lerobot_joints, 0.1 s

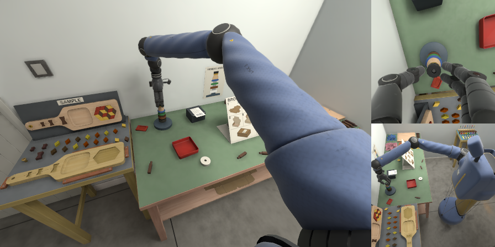R joints 105 11 -117 55 -79 25 -38, 1002 -113 195, 1 0 -100, -99 16 -1, 38, tips 0 -31 177, 15 30 178, -15 29 178. Torso joints 694. Base. Head -17 39. Camera 141 -30 700, 74 -23 -63, -30 -95 0
{"j1.pos": 105.0, "j2.pos": 11.4, "j3.pos": -116.6, "j4.pos": 55.1, "j5.pos": -78.7, "j6.pos": 24.7, "j7.pos": -38.2, "grip.pos": 25, "thumb_x.pos": 0.0, "thumb_y.pos": -31.0, "thumb_z.pos": 176.9, "index_x.pos": 15.2, "index_y.pos": 29.6, "index_z.pos": 178.2, "middle_x.pos": -15.2, "middle_y.pos": 29.2, "middle_z.pos": 178.1, "t1.pos": 693.8, "forward.pos": 0.0, "left.pos": 0.0, "turn_left.pos": 0.0, "pan.pos": -17.3, "tilt.pos": 38.9}

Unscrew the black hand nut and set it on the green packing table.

{"j1.pos": 103.1, "j2.pos": 12.1, "j3.pos": -111.7, "j4.pos": 53.8, "j5.pos": -82.2, "j6.pos": 20.9, "j7.pos": -13.8, "grip.pos": 25, "thumb_x.pos": 0.0, "thumb_y.pos": -30.9, "thumb_z.pos": 176.9, "index_x.pos": 15.2, "index_y.pos": 28.8, "index_z.pos": 178.1, "middle_x.pos": -15.2, "middle_y.pos": 28.9, "middle_z.pos": 178.0, "t1.pos": 693.8, "forward.pos": 0.0, "left.pos": 0.0, "turn_left.pos": 0.0, "pan.pos": -17.3, "tilt.pos": 38.8}
